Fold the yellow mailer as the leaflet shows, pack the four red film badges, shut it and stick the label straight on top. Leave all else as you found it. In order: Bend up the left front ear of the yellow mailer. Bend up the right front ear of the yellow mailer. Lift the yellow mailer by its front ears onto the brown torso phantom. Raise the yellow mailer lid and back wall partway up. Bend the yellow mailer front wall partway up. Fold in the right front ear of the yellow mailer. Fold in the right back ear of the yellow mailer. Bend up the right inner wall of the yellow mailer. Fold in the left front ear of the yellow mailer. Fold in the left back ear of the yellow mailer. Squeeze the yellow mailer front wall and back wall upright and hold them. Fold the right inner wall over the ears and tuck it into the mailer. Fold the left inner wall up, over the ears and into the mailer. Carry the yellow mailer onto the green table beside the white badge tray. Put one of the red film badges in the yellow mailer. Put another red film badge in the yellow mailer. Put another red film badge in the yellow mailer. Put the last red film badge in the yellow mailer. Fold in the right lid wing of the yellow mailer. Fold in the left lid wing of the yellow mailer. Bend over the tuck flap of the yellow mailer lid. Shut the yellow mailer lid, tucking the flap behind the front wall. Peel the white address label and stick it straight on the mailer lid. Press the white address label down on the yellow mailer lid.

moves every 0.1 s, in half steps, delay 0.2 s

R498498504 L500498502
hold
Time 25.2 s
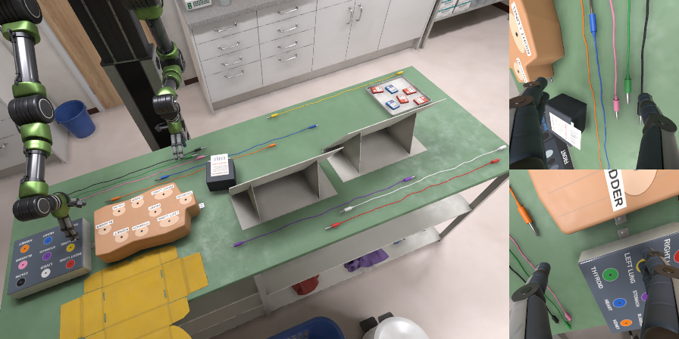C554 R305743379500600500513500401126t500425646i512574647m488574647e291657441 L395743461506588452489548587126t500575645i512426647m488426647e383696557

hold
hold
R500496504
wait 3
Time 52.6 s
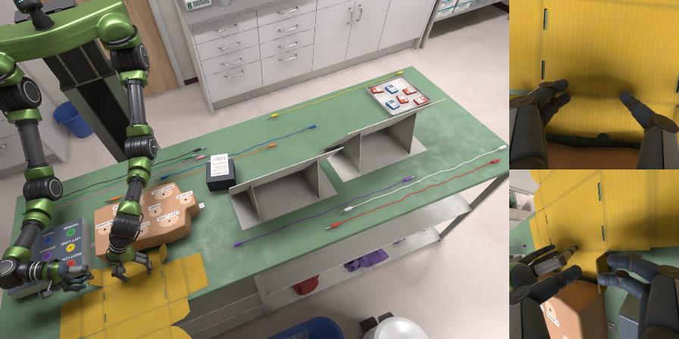C554 R332753323560580497423557473024t500477630i512523631m488514629e269727405 L368763332515595472407504463073t500546646i512455647m488457647e366713440

R496518502t500505500i500495500 L500488506502502506500
R496518502t500505500i500495500 L508456512500502512500m500499500
R496518506500498502500t500505500i500495500 L519420519499502522500t500498500i500503500m500502500
R496516508500496502500t500505500i500495500 L537390535493502534500t500485499i500510500m500508499
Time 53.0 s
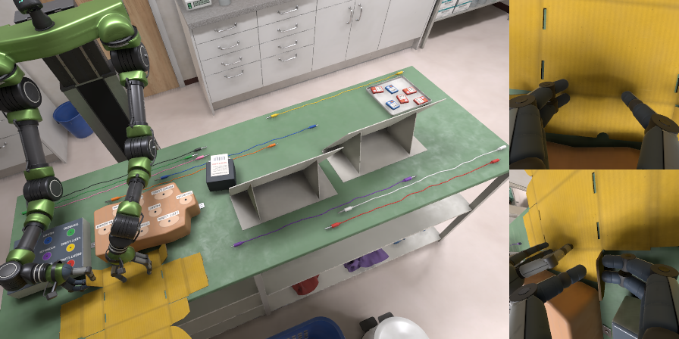C554 R331757323561580499424558472017t500483630i512517631m488517630e269726404 L367762332514595473407503464079t500552646i512455647m488457648e366713440

R496514510t500505500i500495500 L553386550489502542500t500474497i500517498m500516497
R498510506t500505500i500495500 L570414558487502546500t500499499i500497500m500496499
Rt500505500i500494500 L578450556489502548500t500507500m500491500
R500504502t500505500i500494500 L586490554489502548500
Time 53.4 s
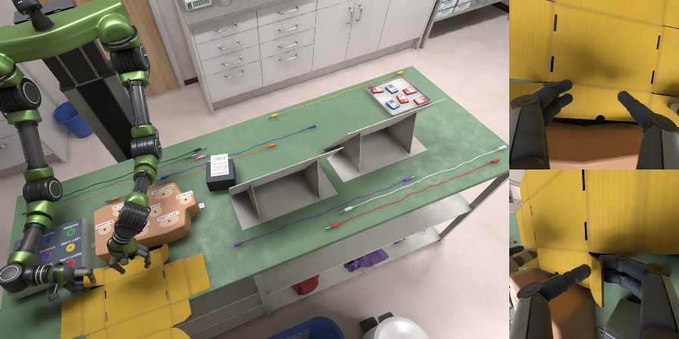C554 R330760324560580500424557471008t500489630i512512631m488517630e268726404 L373746337496595469408484465051t500535645i512467646m488467646e375717444

Rt500505496i500496497m500496498 L595514549489502546500i500495500
Rt500511491i500491493m500490496 L603538549489502546500
Rt500516485i500486489m500486493 L605550547491504544500
Rt500514488i500487491 L581544536493502532500
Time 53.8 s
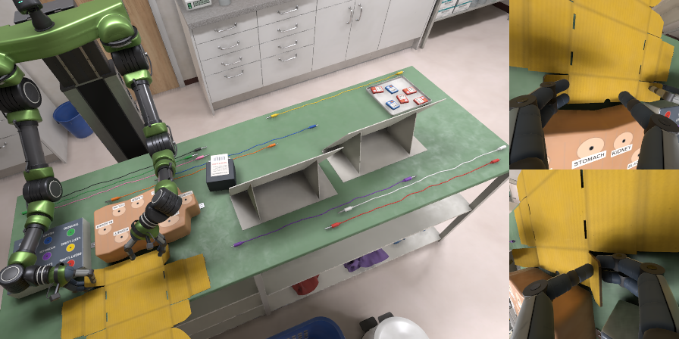C554 R330761324560580501424557471003t500492629i512509631m488515629e268726404 L387744345471588463415458468073t500545645i512456647m488456646e387720451

Rt500514490i500486492m500492496
Rt500513492i500486493 L516508510498500506500
hold
Rt500513491
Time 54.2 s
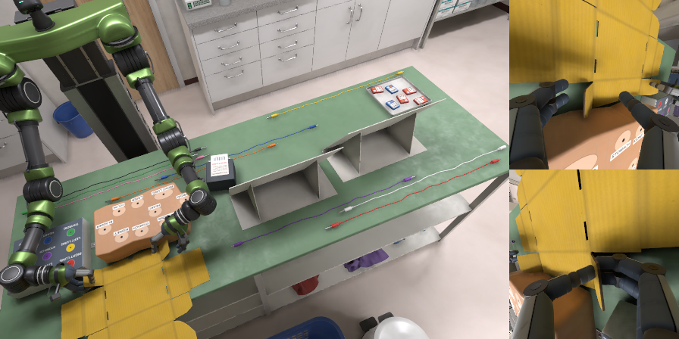C554 R331761324560580501423557471000t500495626i512509629m488509627e268726404 L399750350455580460423443471073t500546645i512455647m488455646e394719453

hold
hold
hold
R498496504 L498500504
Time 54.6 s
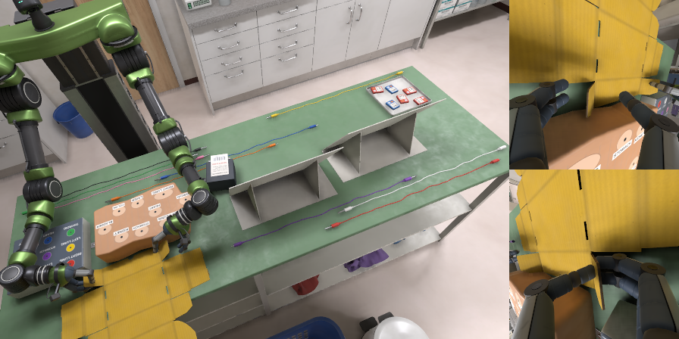C554 R330761324560580501423557471000t500495627i512509630m488510628e268726404 L399750350455580461423443471073t500546645i512455647m488455646e394719453

hold
hold
hold
R500498504i500485492m500491495 L484518504500498500500t500497497i500503497m500504496
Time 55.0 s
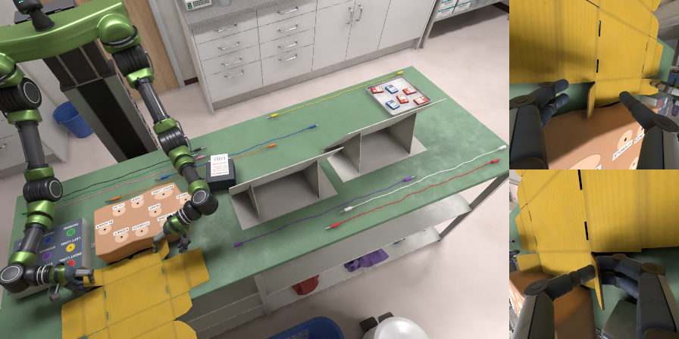C554 R330761324560580501423557471000t500495627i512509630m488510628e268727404 L399750350455580461423443471073t500546645i512455647m488455646e394719453

L468538505500496500500t500495494i500505494m500506493
L456554507500494500500t500495493i500505493
L456552507t500495493i500504493m500504493
L464542505498496500500t500495493i500504493m500504493
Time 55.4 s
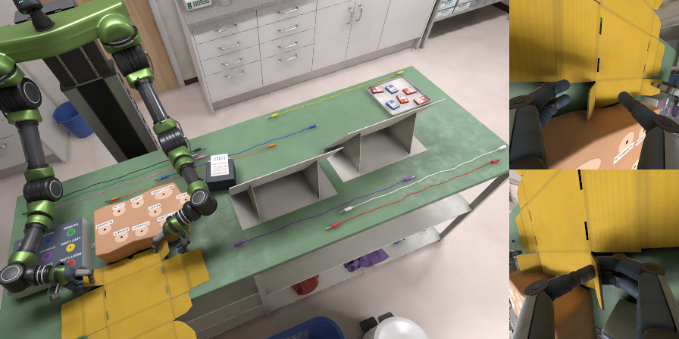C554 R330761324560580501423557471000t500495627i512509630m488509628e268727404 L396754351456580460424443470064t500542642i512460643m488461642e391723455

L474530505t500495493i500505493m500504493
L484518504t500495493i500505493m500505494
Rt500512492 Lt500495496i500505496m500505497
Lt500495498i500504498m500505498
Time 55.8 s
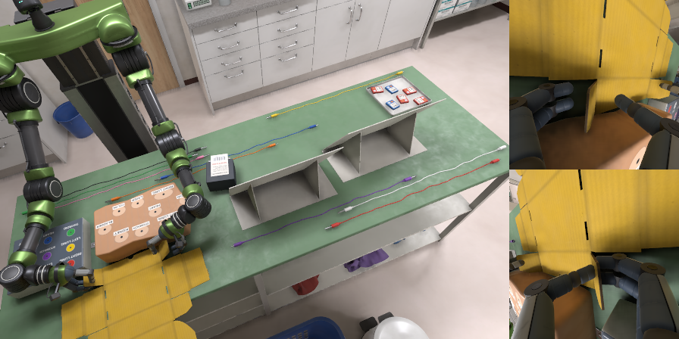C554 R330761324560580501423557471000t500495627i512509630m488509627e268727404 L390761351457580459424443468052t500535633i512466634m488466633e388726457

Lt500496499i500504499m500504499
Lt500494500i500505500m500505500
Lt500495500i500505500m500505500
Lt500495500i500505500m500505500
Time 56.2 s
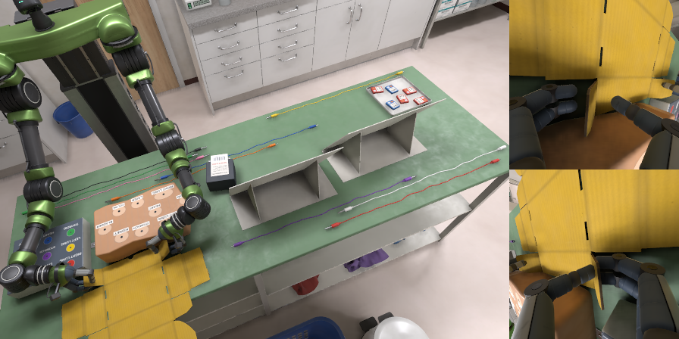C554 R330761324560580501423557471000t500495627i512509630m488509628e268727404 L390761351456580460424443468041t500530630i512471631m488472631e388726457

Lt500495500i500505500m500505500
Lt500495500i500505500m500505500
Lt500495500i500505500m500505500
Lt500495500i500505500m500505500
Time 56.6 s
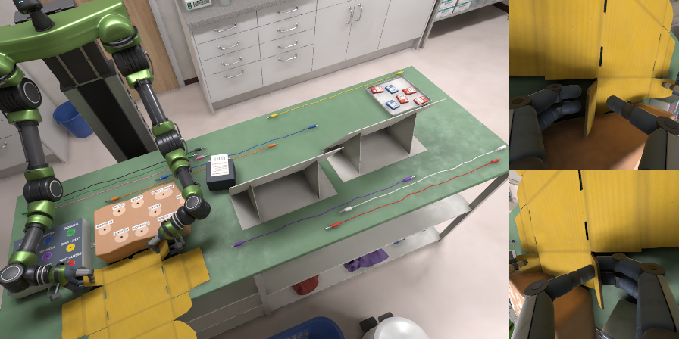C554 R330761324560580501423557471000t500495628i512509630m488509628e268727404 L390761351456580460424443469029t500523630i512477631m488477631e388726457

Ri500485491m500491494 L496500502498496500500t500495500i500505500m500505500
L496498502t500495500i500505500m500505500
L494498502t500495500i500505500m500505500
L492496502t500495500i500505500m500505500
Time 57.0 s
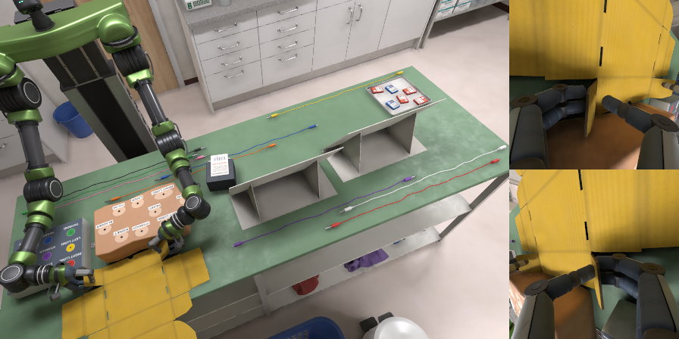C554 R330761324560580501423557471000t500495628i512509630m488509628e268727405 L390761351456580460424443468017t500517630i512483631m488483631e388726457

L492496502t500495500i500505500m500505500
L492496502t500495500i500505500m500505500
Lt500495500i500505500m500505500
Lt500495500i500505500m500505500
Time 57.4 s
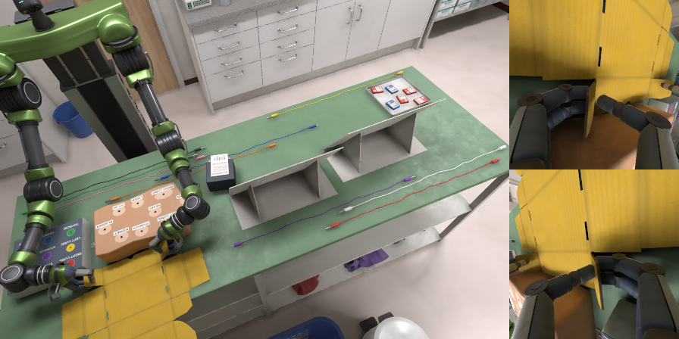C554 R330761324560580501423557471000t500495628i512509630m488509627e268727405 L389761351456580460425443468005t500511630i512488631m488489631e388726457

Lt500499500i500501500m500501500
Lt500494495i500505497m500505497
Lt500487489i500510493m500510493
Lt500483485i500513490m500514490
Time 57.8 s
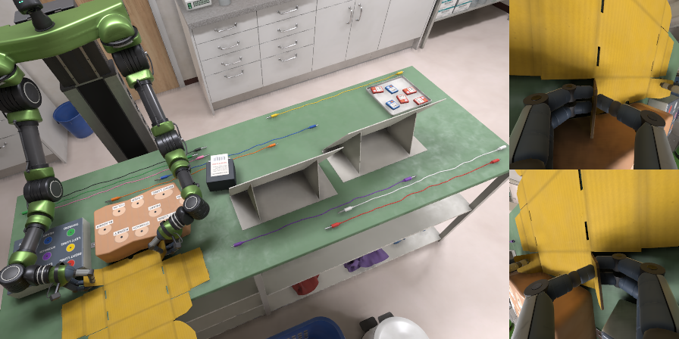C554 R330761324560580501423557471000t500495628i512508630m488509627e268727405 L389761351456580460425443468000t500509630i512491631m488491631e388726457

Lt500484488i500513492m500513492
Rt500512493m500490493
hold
hold
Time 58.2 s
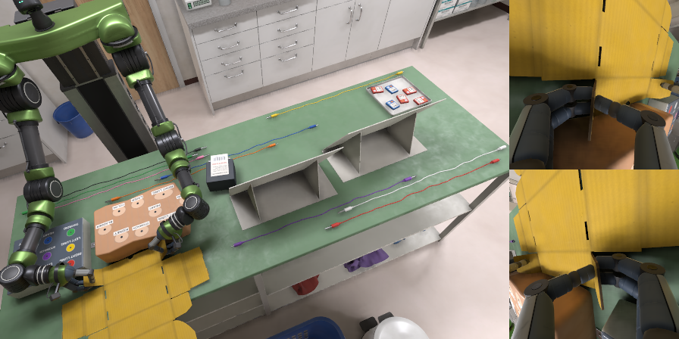C554 R330761324560580501423557471000t500495628i512508630m488509627e268727405 L389761351456580460424443468000t500506627i512492629m488493630e388726457

R500494502 L496494504
R500486502e502482494 L496486504e500488500
R500472502e502468494 L496472504e500474500
R498456504e502452494 L498456504e500456500
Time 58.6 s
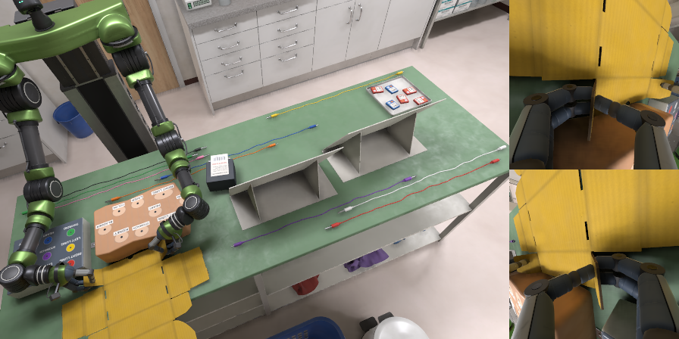C554 R330761324560580501423557471000t500495628i512508630m488509627e268726404 L389761351456580460425443468000t500506628i512492630m488493630e388726457

R498442504e502442494 L498440504e502446498
R500430504e502438494 L500428504e502440496
R500428504e502438494 L500428504e502438496
R500434504e502438494 L500434504e504438494
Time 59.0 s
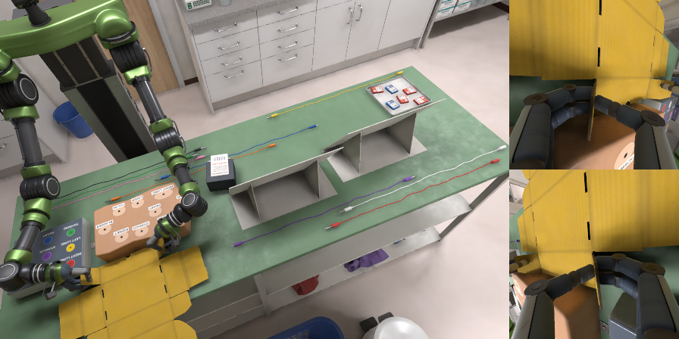C554 R330754324560580501423557471000t500495628i512508630m488509627e268719404 L389754351457580459425443468000t500506628i512492630m488492630e387719457

R500440504e502438494 L500440504e504438494
R500442504e502438494 L500442504e502438494
R500442504e502438494 L498442504e502438494
R500440504e502436494 L498438504e502438494
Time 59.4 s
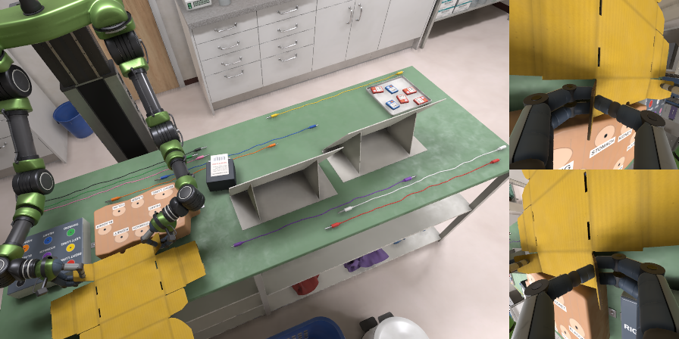C554 R330743324560580501423557471000t500495628i512508630m488509627e268709404 L389743351457580459425443468000t500506628i512492630m488492630e387710457

R500438504e502436494 L498438502e502436494
R500440502e502436494 L500438502e504436494
R500442502e502436494 L500442502t500486490i500514491m500513492e504436494
R500444502e502436494 L500444502e504436494
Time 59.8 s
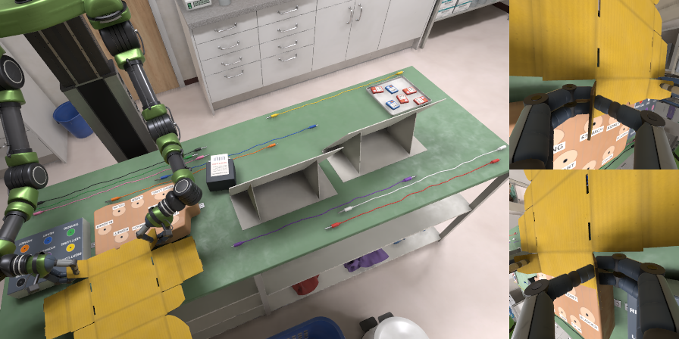C554 R330733324560580501423557471000t500494628i512508630m488509627e268700405 L389733351457580459425443468000t500506628i512492630m488493630e387700457

R500444502e502436494 L500444502e502436494
R500450504e502438494 L500450504e502438494
R500462504e502448494 L498462504e502448496
hold
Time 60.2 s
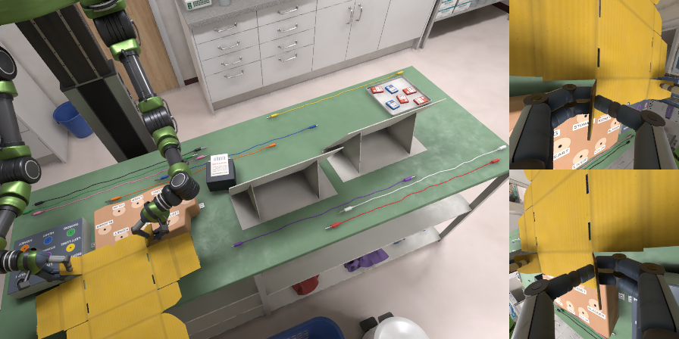C554 R330724324560580501423557471000t500494628i512508630m488509627e268690404 L389724351457580459425443468000t500506628i512492630m488493630e387690457

hold
hold
hold
hold
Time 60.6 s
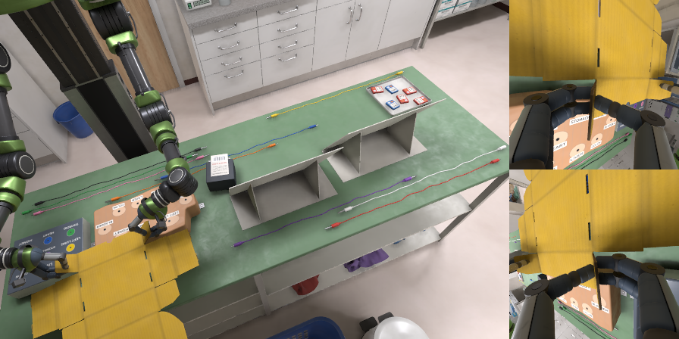C554 R330721324560580501423557471000t500494628i512508630m488509627e268687404 L389721351457580459425443468000t500506628i512492630m488493630e387687457

hold
hold
R495498540 L495498538
R490498576 L492498574500502500500
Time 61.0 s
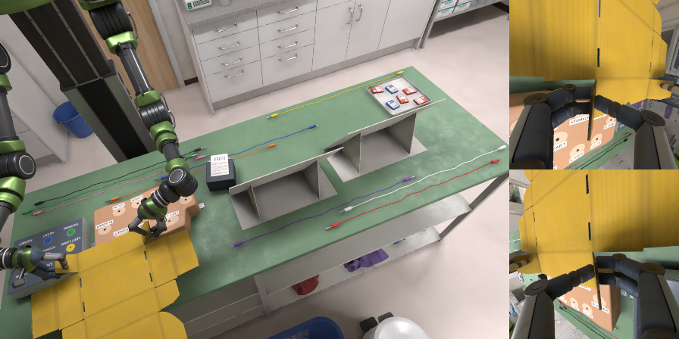C554 R330721324560580501423557471000t500494628i512508630m488509627e268687404 L389721351457580459425443468000t500506628i512492630m488493630e387687457

R487502608 L489500604
R487500618 L487500614
R487502618500502500500 L487504614498502500500
R487506616 L489506612
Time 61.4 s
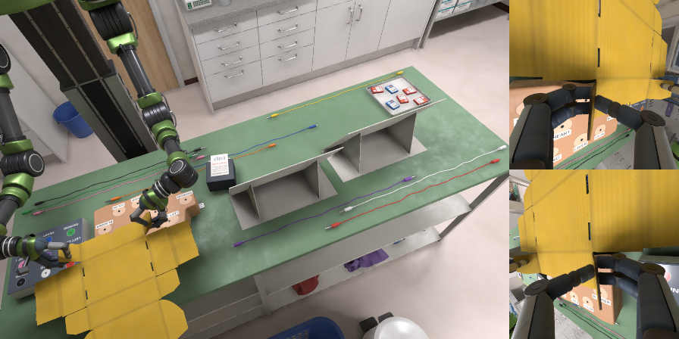C554 R329721338560580500423557471000t500494628i512508630m488509627e266698418 L387721364457580459424443468000t500506628i512492630m488493630e384697469

R487508612 L489508608t500486491i500514490
R487510612 L489510608500502502500
R485510612 L487510610
R485512616500500498500 L487512612500504500500
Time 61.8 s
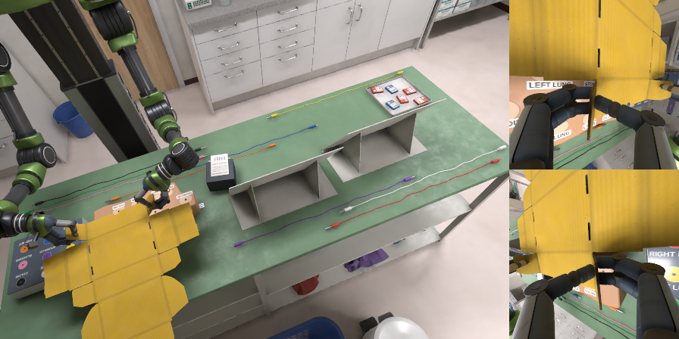C554 R326723357559580499423557472000t500494628i512508630m488509627e264708435 L385723382457580459424443469000t500506628i512492630m488493630e379706483

R484516625 L487516620
R484522631500502500500t500511493m500490492 L486524626
R484530633 L486530628
R484534627 L486534622500502500500
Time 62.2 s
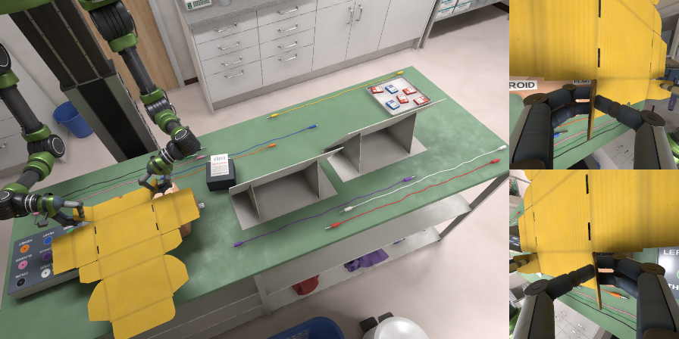C554 R324725376560580499423557472000t500494628i512508630m488509627e260714454 L383725402456580459424443470000t500506628i512492630m488493630e372712497

R487536604 L489536600
R490536576 L492536574
R495534544 L495534542
R497532520 L497532518
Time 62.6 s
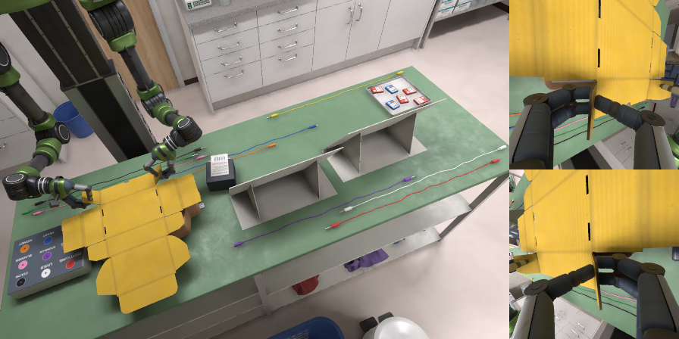C554 R322731395560580498422557473000t500494628i512508630m488509627e256716473 L381731419456580459424443470000t500506628i512492630m488493629e364715510

R498532506 L498532506
R498530502 L500530502
R498530502 L500530502
R498526504 L498526502
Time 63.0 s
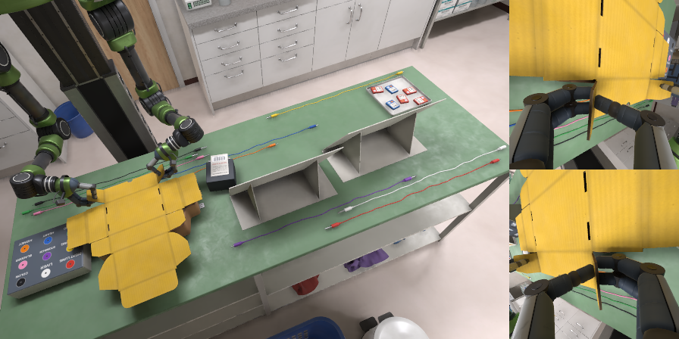C554 R322737397560580499423557473000t500494628i512508630m488509627e256716476 L381737421455580460424443470000t500506628i512492630m488493630e362715512

R498518502 L498518502
L498510502
hold
R500500502
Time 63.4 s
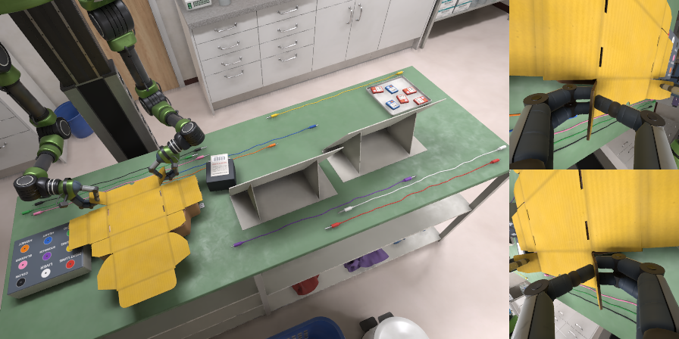C554 R321740397560580499423557473000t500494628i512508630m488509627e256716477 L381740422456580460424443470000t500506628i512492629m488493630e362715513

R500500502
hold
hold
R496500504502498496500t500509495i500489493m500492494 L500498502500500504500t500490494i500511493m500510494
R492500504504494492500t500503498i500496498m500497498 L502498504498500508500t500496498i500504498m500504498
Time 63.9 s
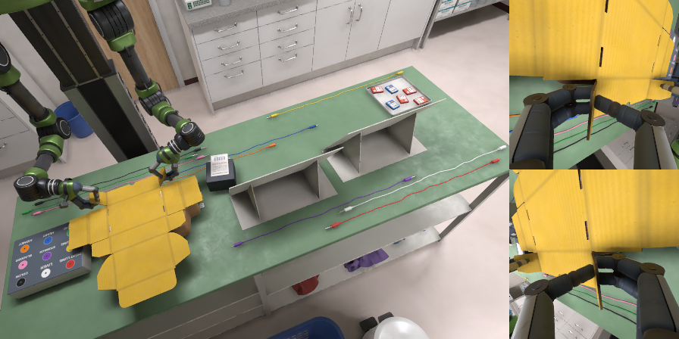C554 R321741397560580499423557473000t500494628i512508630m488509627e256716477 L381741422456580460424443470000t500506628i512492629m488493630e362715513

R492500506504494492500t500499500i500501500m500501500 L504498504496500510500t500501500i500499500m500499500
R492500504502494494500t500498500i500502500m500502500 L502498504496500508500t500502500i500498500m500498500
R494500504500496496500t500497500i500503500m500503500 Lt500503499i500497499m500497499
Rt500496500i500503500m500504500 Lt500504499i500496499m500496499
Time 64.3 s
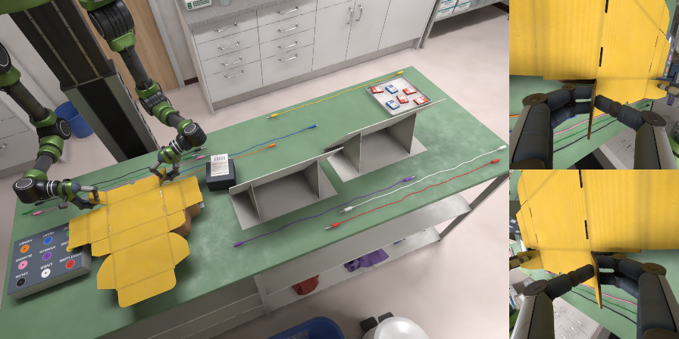C554 R321741398563578502426561472001t500492629i512510631m488510628e256716476 L382741422452577459426439471001t500508629i512491630m488491630e362715513

R498498502t500484500i500512500m500513502 Lt500514500i500488500m500488500
Rt500479500i500519500m500521506 L500498502t500520501i500481501m500481501
R496492500t500482500m500517503 L504494504t500518501m500483501
R488486496m500509500 L510486506
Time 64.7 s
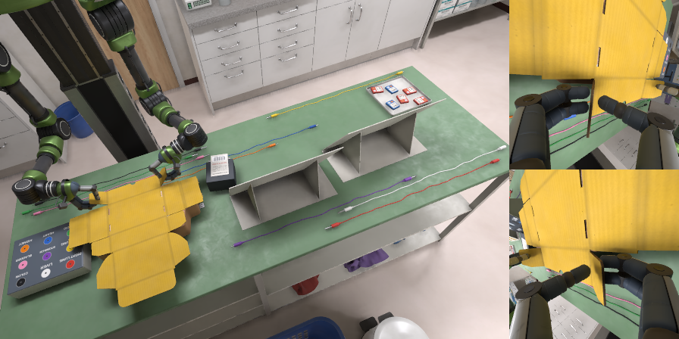C554 R320741398564577502427561471025t500479629i512521631m488522630e256716476 L381741422451577458427438471024t500521629i512480630m488480630e362715513

R478472493500500502500i500504500 L520474509500500498500
R468462489500500504500m500500499 L530462513502500496500i500498500
R458450485498500504500 L541450519
R454446483498500504500 L545444519502500494500
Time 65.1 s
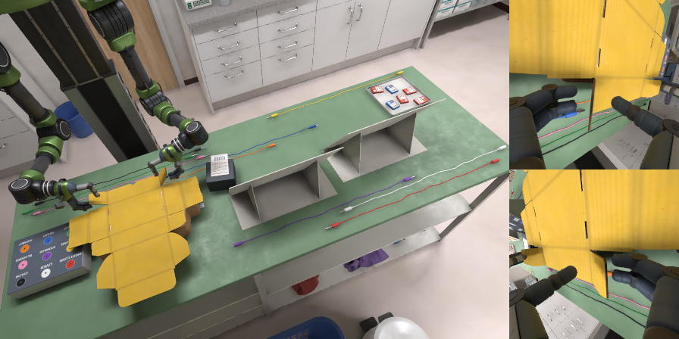C554 R317737397563578502426561471044t500469629i512530631m488530630e256716475 L384737423452577459426439471044t500531629i512470630m488470631e363715512

R466458489498500504500 L535458517
R480476495 L518476509
hold
hold
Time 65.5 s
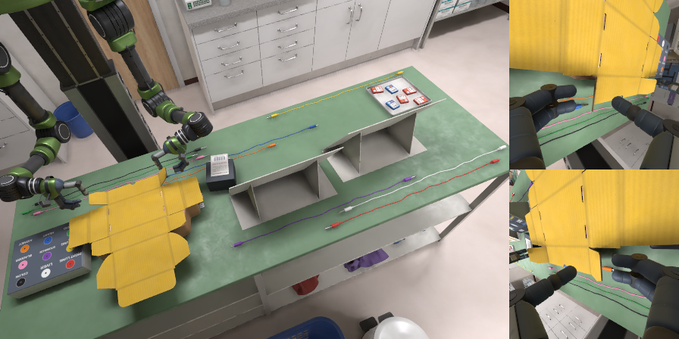C554 R311730394561579502425559470045t500469629i512530631m488530630e257716472 L391730425454579459425441471045t500531629i512470630m488469631e366715510

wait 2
R500498502
R507492482498502498500 L480486487506500490500t500509510i500491510m500491510
R518480443492506494500 L447464460513502470500t500512516i500486516m500486516
R529472409488508492500 L416448436519502451500
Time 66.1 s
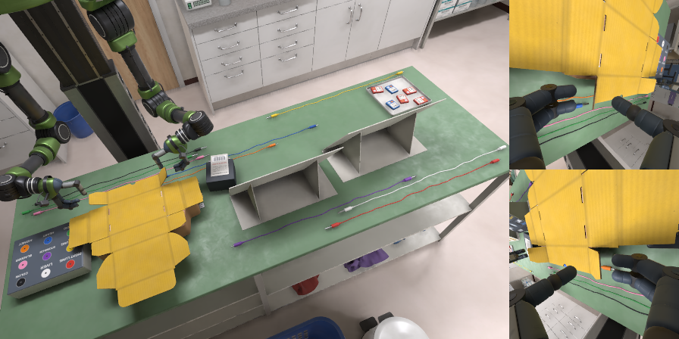C554 R311730394561579502425559470045t500469629i512530631m488530630e257716471 L391730426454579459425441471045t500532629i512469631m488469631e366715509

R533470389486512490500 L402448427520502443500t500506507i500494507
R535474385486514490500 L406458427518500445500t500504503m500499502
R537478385488516490500 L414470432515500452500
R539484389490516490500 L426484440513500460500
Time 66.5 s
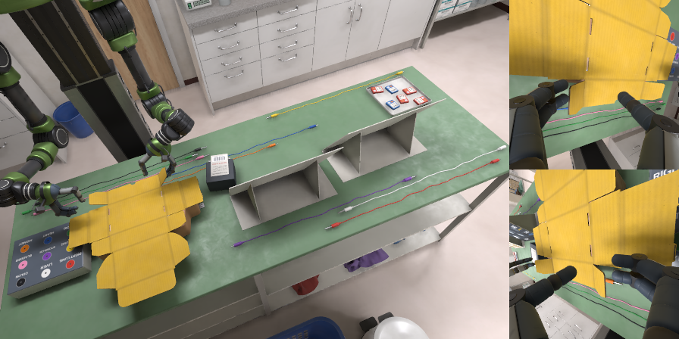C554 R316726379564577494426560470045t500469629i512530631m488530630e258715459 L379723416476592469412466467072t500544645i512455646m488455646e365714504

R539490393492518490500 L436498448511500466500
R539498395494520490500 L449524449511500474500
R539504395496520490500 L455556453513500480500
R541512397496522490500 L465582459514500486500
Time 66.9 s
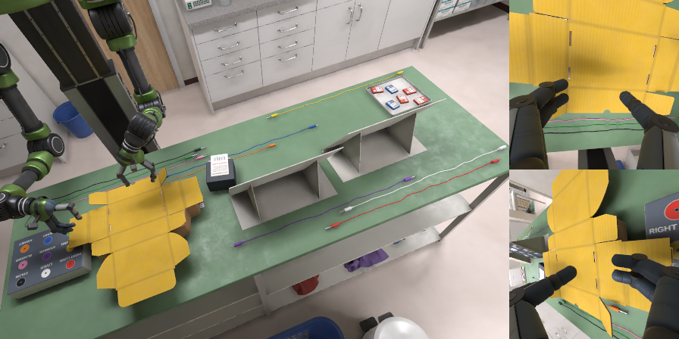C554 R323724360567572484426563474045t500469629i512530631m488530630e260712447 L367722406499597478407491465075t500547646i512455647m488455647e363713495

R541520399498524490500 L475594471512502490500
R543530403500528490500 L485590482510502496500
R543536405502528488500 L494580494508500500500
R543544407504530488500 L498560500506500502500
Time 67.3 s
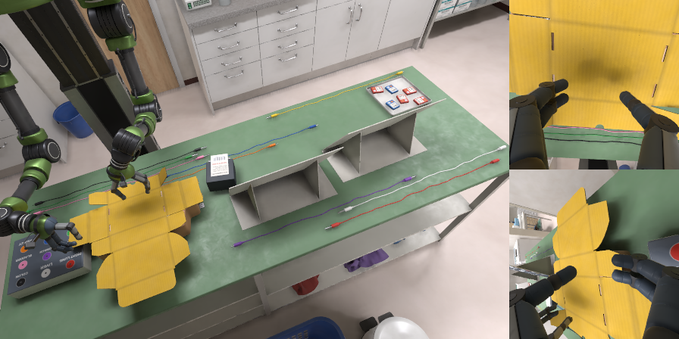C554 R329726342569568475427566482045t500469629i512530631m488530630e263709437 L362735399507599485406502465075t500547646i512455647m488455647e361712492

R543552407506532488500 L500534502504500502500
R536548425506528490500 L500520504
R523534451
hold
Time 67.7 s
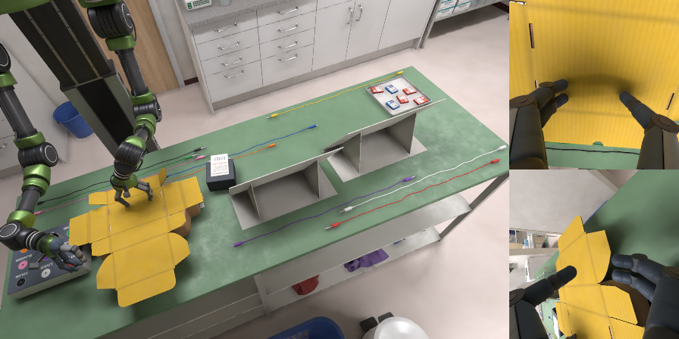C554 R337733327568564465430572496045t500469629i512530631m488530630e267704428 L361742398506599488406502465074t500546646i512455647m488454646e361712492

hold
hold
Lm500502501
hold
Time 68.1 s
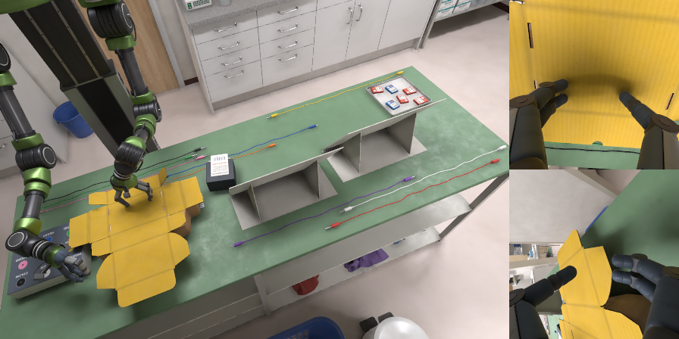C554 R339736322568563462432573500045t500469629i512530631m488530630e268703426 L361742398506599489406501465074t500546645i512455647m488454646e361712492

hold
hold
R502500500
Lm500503502
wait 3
R504532500500502496500
R508560502500506494500 Lm500503501
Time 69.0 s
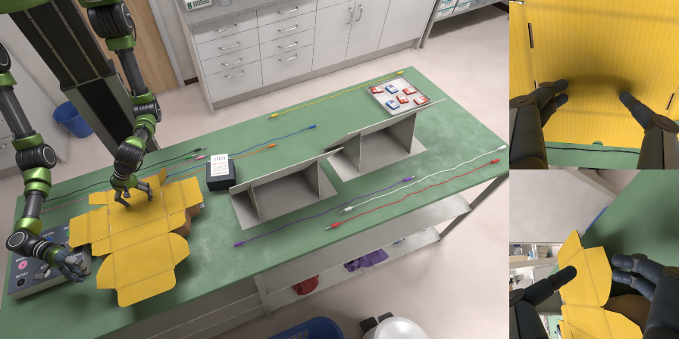C554 R339736322568563462432573500045t500469629i512530631m488530630e268703426 L361742398506599489406502465074t500546645i512455647m488454647e361712492

R520562507500504492500
R534540513498502492500
R555516520494496492500 Lm500504501
R569504528492490494500
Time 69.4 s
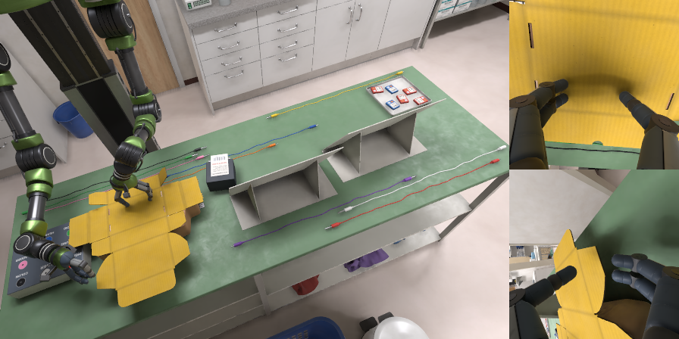C554 R341744323569561461434575501045t500469629i512530631m488530630e269703426 L361742398506599489406502465074t500546645i512455647m488454647e361712492

R563492526488486496500
R545480523486482498500
R527460519482476499500
R515442522478472499500
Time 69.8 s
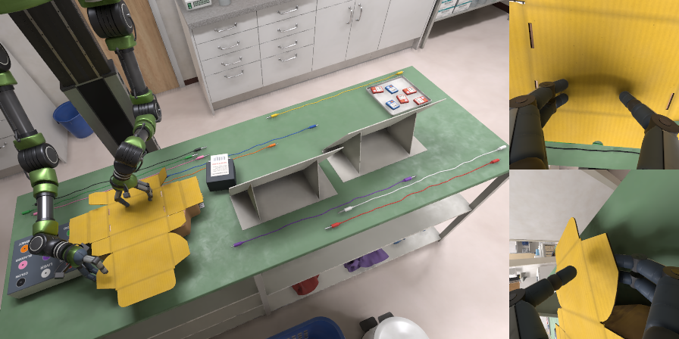C554 R351745327573557462437577494045t500469629i512531631m488530630e273702425 L361742398506599489406502465074t500546645i512455647m488455646e361712492

R509424532470466495500 L500518506492500496500
R503416548462460491500i500498499 L498520508484502492500
R494408574450456483500 L496520512468502485500
R483408599439456476500i500497499 L494522516455504477500
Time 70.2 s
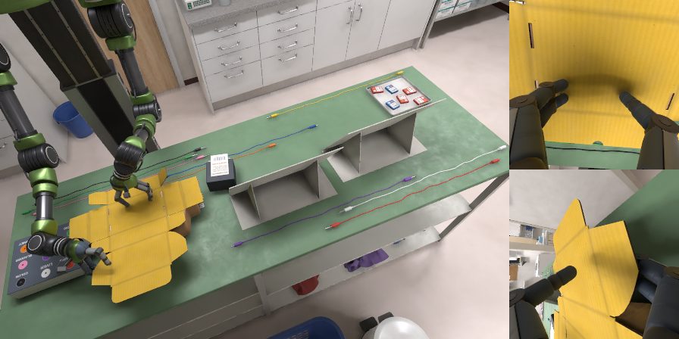C554 R354735331580551467441576473046t500469629i512532631m488531630e272702425 L361742398507599487406502465074t500546645i512455647m488455646e361712494

R475420613437464476500i500497499 L493524520443504472500m500505502
R469436613437474478500 L493528522437506468500
R467458609441482480500m500497499 L493530522437506468500
R465478607443488480500m500496499 L495532522441506470500
